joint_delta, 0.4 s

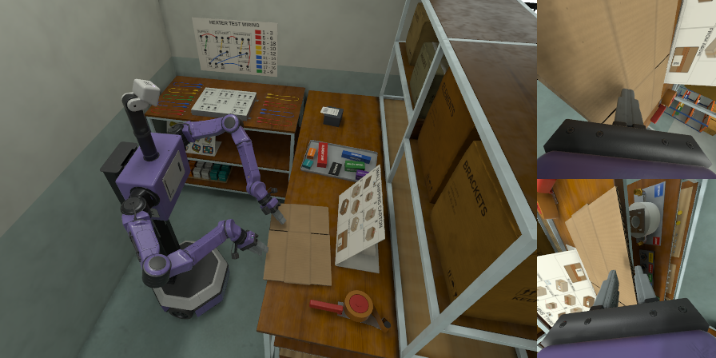R joints 91 57 71 119 -127 -67 8, 569 -199 41, 70 3 -71, -71 -4 -70, 30. L joints 109 11 46 89 -129 -32 12, 640 -21 41, 67 -34 -66, 58 -30 75, 0. Torso joints 782. Base. Camera 722 -923 1276, -11 68 -72, 99 15 -1

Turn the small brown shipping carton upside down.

R475468509441486532482500 L464497504478465499513500 B500500500
